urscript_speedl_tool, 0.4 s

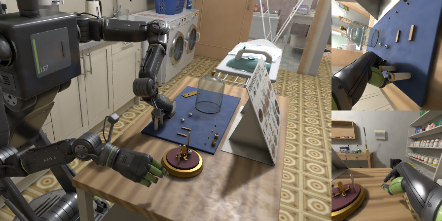R 21 519 592, 73 64 22, 60 -46 -66, 0, tips 15 37 124, 16 57 126, 6 44 75, -10 40 66, -21 39 59. L 8 571 989, -19 91 36, -89 0 -46, 13, tips 15 -27 124, 15 -66 125, 6 -44 75, -10 -40 66, -21 -39 60. Base. Camera 596, 3 47 88, 100 -6 0

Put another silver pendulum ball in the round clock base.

speedl(in_tool([0.000, 0.000, 0.000, 0.00, 0.00, 0.00]), a=5) # right
rq_move(254) # right
set_thumb([0.000, 0.000, 0.000]) # right
set_index([0.000, 0.000, 0.000]) # right
set_middle([0.000, 0.000, 0.000]) # right
set_ring([0.000, 0.000, 0.000]) # right
set_little([0.000, 0.000, 0.000]) # right
speedl(in_tool([-0.007, 0.002, 0.002, 0.00, 0.00, 0.00]), a=5) # left
rq_move(238) # left
set_thumb([0.000, -0.010, 0.000]) # left
set_index([0.001, 0.009, 0.000]) # left
set_middle([0.000, 0.000, 0.000]) # left
set_ring([0.000, 0.000, 0.000]) # left
set_little([0.000, 0.000, 0.000]) # left
set_base([0.000, 0.000, 0.000])
